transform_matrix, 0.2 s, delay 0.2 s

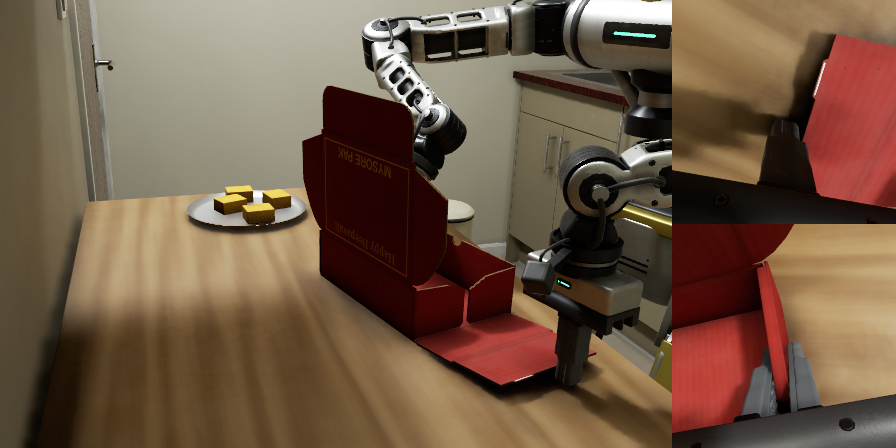R 500 -117 39, 64 1 -77, 2 -100 0, 9. L 476 271 18, 0 0 -100, 2 -100 0, 0. Base. Camera 1010 728 405, -45 -83 -32, -88 48 1
right matrix: 0.766 0.017 0.643 0.500 0.012 -1.000 0.013 -0.117 0.643 -0.002 -0.766 0.039; gripper: 0.009
left matrix: 1.000 0.016 -0.003 0.476 0.016 -1.000 -0.004 0.271 -0.003 0.004 -1.000 0.018; gripper: 0.000
base: 0.000 0.000 0.000

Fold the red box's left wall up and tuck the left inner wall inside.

right matrix: 0.766 0.016 0.643 0.500 0.012 -1.000 0.010 -0.118 0.643 0.000 -0.766 0.039; gripper: 0.007
left matrix: 1.000 0.018 0.003 0.476 0.019 -0.991 -0.129 0.259 0.001 0.129 -0.992 0.035
